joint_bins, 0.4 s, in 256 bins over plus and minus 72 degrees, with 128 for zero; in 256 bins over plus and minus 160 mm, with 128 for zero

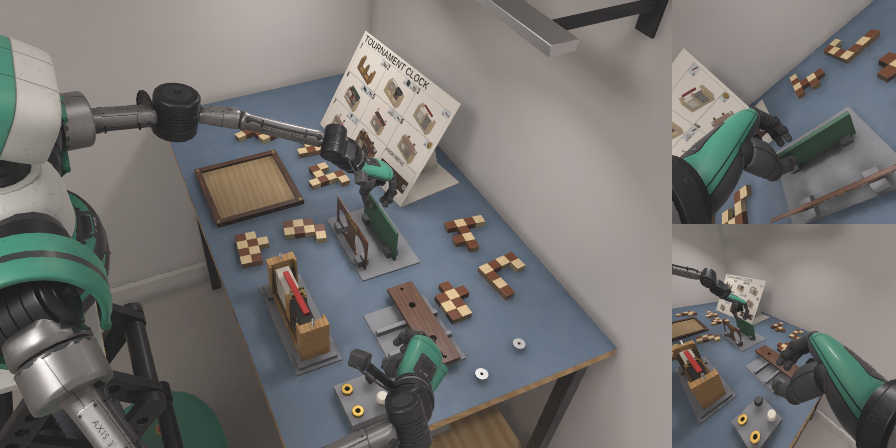R joints 28 60 -18 80 117 -63 -28, 518 -322 208, -5 62 -78, 88 40 25, 22, tips 15 28 124, 23 65 126, 6 65 125, -10 41 66, -21 39 59. L joints 80 16 -92 43 62 -46 40, 707 135 99, 0 0 -100, -100 0 0, 22, tips 15 -28 124, 24 -65 125, 7 -66 125, -10 -40 66, -22 -38 60. Torso joints 319. Base. Camera 197 -835 1096, 28 66 -70, 92 -39 0

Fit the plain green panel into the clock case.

128 128 128 128 128 128 128 57 128 128 128 128 128 128 128 128 128 128 128 128 128 128 128 127 127 128 127 128 129 128 58 128 128 128 128 128 128 128 128 128 128 128 128 128 128 128 128 128 128 128
